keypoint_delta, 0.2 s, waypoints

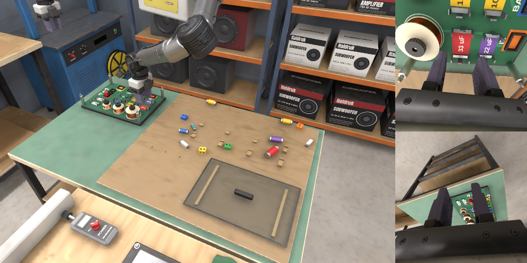R -655 461 1255, 0 100 0, 60 0 80, 32. L -238 670 995, 0 100 0, 52 0 85, 42. Base. Camera 744, 0 66 75, 100 0 0

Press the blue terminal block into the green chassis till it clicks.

R500499499500501501500501501 L537500480516500487485500514 B500500500
